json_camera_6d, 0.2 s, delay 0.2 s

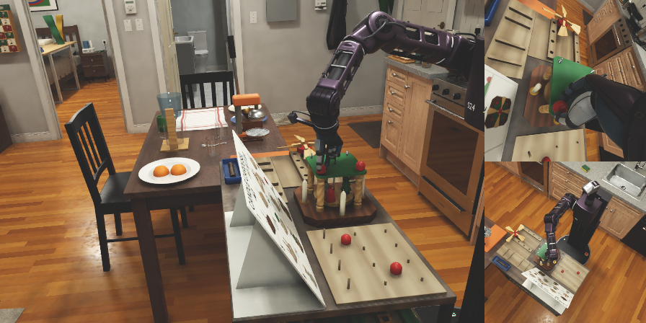R 217 13 1059, -7 98 19, 45 -14 88, 19, tips 14 23 104, 20 54 105, 5 54 105, -8 36 47, -18 35 43. Base. Camera 617, -5 -91 -40
{"arm": {"position": [0.217, 0.013, 1.059], "rotation": [-0.890, -0.148, 0.432, 0.451, -0.139, 0.882], "gripper": 0.019, "thumb": [0.014, 0.023, 0.104], "index": [0.020, 0.054, 0.105], "middle": [0.005, 0.054, 0.105], "ring": [-0.008, 0.036, 0.047], "little": [-0.018, 0.035, 0.043]}, "base": [0.000, 0.000, 0.000]}

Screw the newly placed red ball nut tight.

{"arm": {"position": [0.216, 0.014, 1.059], "rotation": [-0.929, 0.188, -0.320, -0.344, -0.112, 0.932], "gripper": 0.030, "thumb": [0.013, 0.017, 0.104], "index": [0.020, 0.060, 0.105], "middle": [0.005, 0.061, 0.105], "ring": [-0.008, 0.036, 0.047], "little": [-0.018, 0.035, 0.043]}, "base": [0.000, 0.000, 0.000]}
